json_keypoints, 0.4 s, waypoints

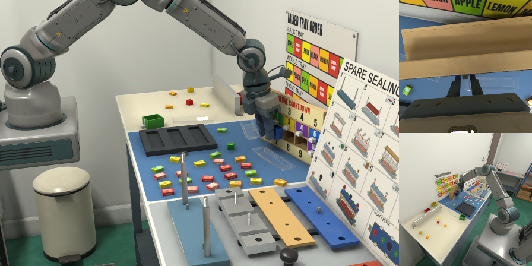R 663 -221 49, 22 7 -97, 26 -97 -1, 22. Base. Camera 206 -1472 558, 20 91 -36, 97 -22 -3
{"arm": {"points": [636.1, -229.6, 166.0, 657.5, -201.3, 49.5, 668.4, -241.6, 49.1]}, "base": [0.0, 0.0, 0.000]}

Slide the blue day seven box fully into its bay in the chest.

{"arm": {"points": [615.8, -233.1, 158.9, 653.3, -202.3, 47.2, 663.9, -242.7, 47.4]}, "base": [0.1, 0.0, 0.001]}
